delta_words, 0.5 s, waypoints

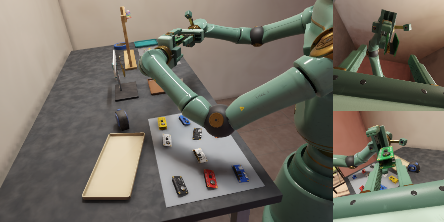R 29 294 982, -48 0 -88, -88 0 48, 30. L 23 280 926, 47 0 88, 0 -100 -1, 88. Camera 537, -5 53 85, 100 9 0

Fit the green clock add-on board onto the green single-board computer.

R tipaway 0 close 10 L right 9 down 3 away 25 close 50
